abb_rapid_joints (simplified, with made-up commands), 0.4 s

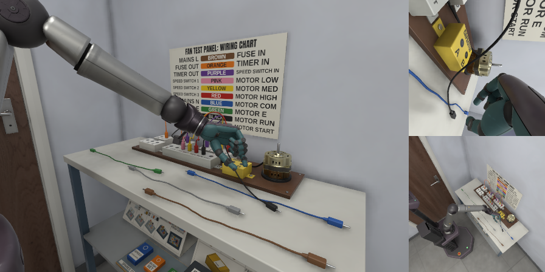R joints 9 29 -10 93 -76 36 41, 574 -304 88, -23 -74 -64, 95 -30 1, 12, tips 15 27 124, 15 66 125, 7 43 75, -10 40 66, -22 39 60. Torso joints 536. Base. Camera 106 -543 302, 77 59 -25, 60 -80 0
MoveAbsJ [8.5,29.2,-9.8,93.3,-75.5,36.4,40.7], v10, fine, tool0;
g_MoveTo 12.2;
Set_thumb [15.3,27.5,124.0];
Set_index [14.9,66.1,125.2];
Set_middle [6.5,43.3,74.6];
Set_ring [-10.0,40.0,65.8];
Set_little [-21.6,39.1,59.6];
Set_torso [535.6];
Set_base [0.0,0.0,0.0];

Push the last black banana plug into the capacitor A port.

MoveAbsJ [14.3,39.1,-15.3,87.2,-78.1,30.7,44.9], v300, fine, tool0;
g_MoveTo 12.1;
Set_thumb [15.3,27.6,124.0];
Set_index [14.6,66.4,125.0];
Set_middle [6.4,43.3,74.7];
Set_ring [-10.1,39.9,65.3];
Set_little [-20.5,39.4,58.8];
